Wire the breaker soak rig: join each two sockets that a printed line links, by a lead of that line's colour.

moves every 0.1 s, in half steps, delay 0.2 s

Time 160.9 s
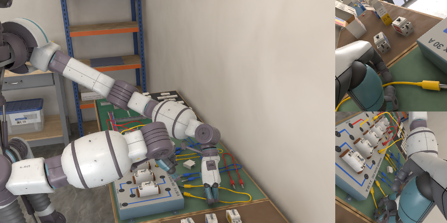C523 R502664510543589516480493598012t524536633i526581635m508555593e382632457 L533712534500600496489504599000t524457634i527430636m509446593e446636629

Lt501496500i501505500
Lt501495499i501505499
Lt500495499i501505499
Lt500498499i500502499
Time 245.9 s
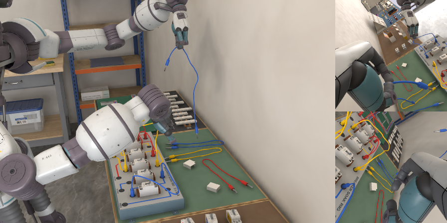C523 R500649547543589516480493598011t524536633i526581635m509554592e392640471 L512592654500600497475503597000t525450632i528436634m509444579e423591732

hold
hold
hold
hold
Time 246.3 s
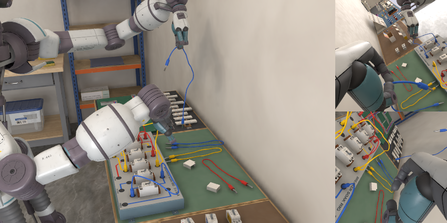C523 R500649547543589516480493598011t524536633i526581635m509554592e392640471 L512592654500600497475503597000t525450632i528436634m509444579e423591732

hold
hold
hold
hold
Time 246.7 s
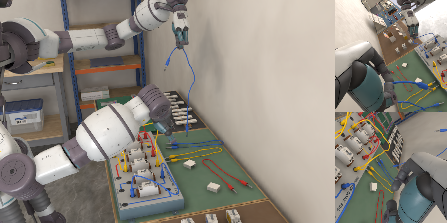C523 R500649547543589516480493598011t524536633i526581635m509554592e392640471 L512592654500600497475503597000t525450632i528436634m509444579e423591732

hold
hold
hold
hold
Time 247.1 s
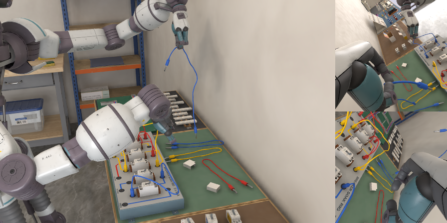C523 R500649547543589516480493598011t524536633i526581635m509554592e392640471 L512592654500600497475503597000t525450632i528436634m509444579e423591732

hold
hold
hold
hold
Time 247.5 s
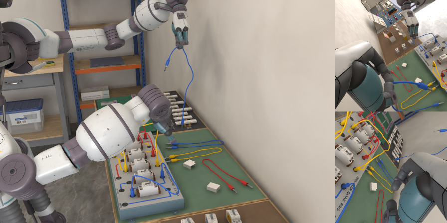C523 R500649547543589516480493598011t524536633i526581635m509554592e392640471 L512592654500600497475503597000t525450632i528436634m509444579e423591732

hold
hold
hold
hold
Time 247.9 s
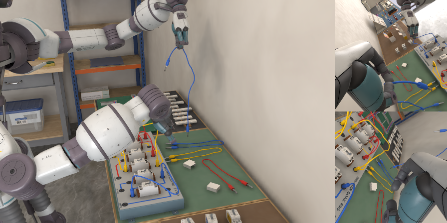C523 R500649547543589516480493598011t524536633i526581635m509554592e392640471 L512592654500600497475503597000t525450632i528436634m509444579e423591732

hold
hold
hold
hold
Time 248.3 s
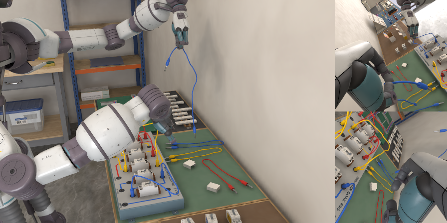C523 R500649547543589516480493598011t524536633i526581635m509554592e392640471 L512592654500600497475503597000t525450632i528436634m509444579e423591732

L499500490
L498502478
L496504464
L495506454
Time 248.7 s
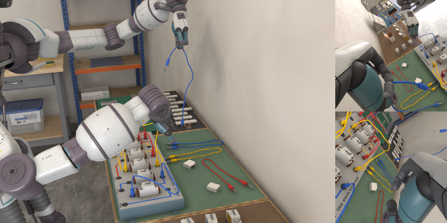C523 R500648547543589516480493598011t524536633i526581635m509554592e392640471 L511592653500600497475503597000t525450632i528436634m509444579e424591731

L494506444
L494506438
L492506439e516502482
R501502506 L492508439e516500482
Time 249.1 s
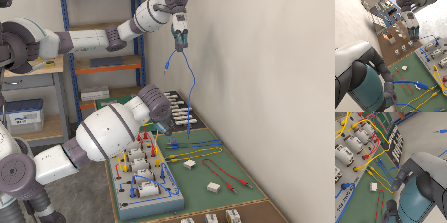C523 R500649547543589516480493598011t524536633i526581635m509554592e392640471 L510593642500600497475503597000t525450632i528436634m509444579e428593727

R509510531 L494508438
R518522561 L496512440
R526530584 L503518447
R530532596498502500500 L508524457
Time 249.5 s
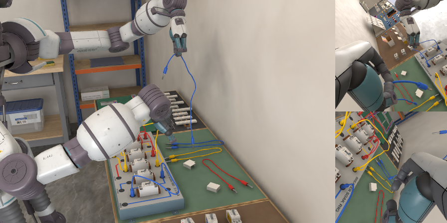C523 R501650551543589516480492598011t524536633i526581635m509554592e394641475 L509595629500600497475503597000t525450632i528436634m509444579e432593722

R528534602 L514530475
R528532600498504498500 L519534492
R526532600498504498500 L524536504498500498500
R528532600498504498500 L527534509
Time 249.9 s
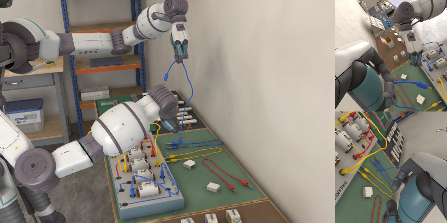C523 R508658572543589515481493598011t524536633i526581635m509554592e403643489 L511601621500600497475503597000t525450632i528436634m509444579e435596718

R530534600498504498500 L532530515
R528534600498504496500 L538528514
R528536600 L540524514
R528540596500504498500 L538520514e509498489
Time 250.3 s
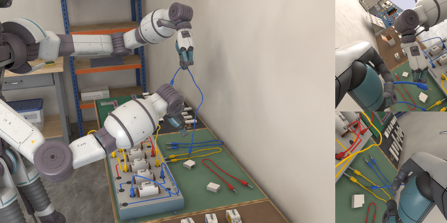C523 R514665593543589512483495598011t524536633i526581635m509554592e410644505 L517608623501600496475504597000t525450632i528436634m509444579e435599716

R525550588 L538518516
R519564574 L536516517
R510570543 L529516513
R503562514e493516515 L523510508
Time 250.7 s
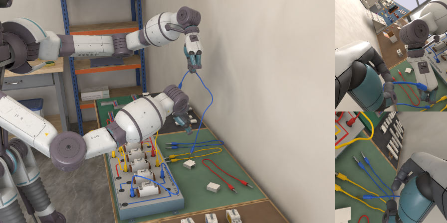C523 R520675613544589510485496599011t524536633i526581635m509554592e414645522 L526612626501600496475504597000t525450632i528436634m509444579e437599714

R500536498500500498500 L512502501
hold
hold
hold
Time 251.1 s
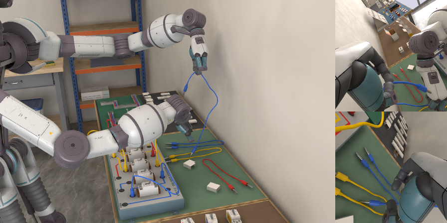C523 R521686616545589510485496599011t524536633i526581635m509554592e413647524 L530614628501600496475504597000t525450632i528436634m509444579e438600712

L500502502
hold
hold
L500498500
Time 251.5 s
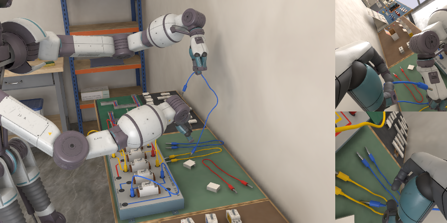C523 R521686616545589510485496599011t524536633i526581635m509554592e413648524 L530614628501600496475504597000t525450632i528436634m509444579e438600712

hold
hold
hold
hold
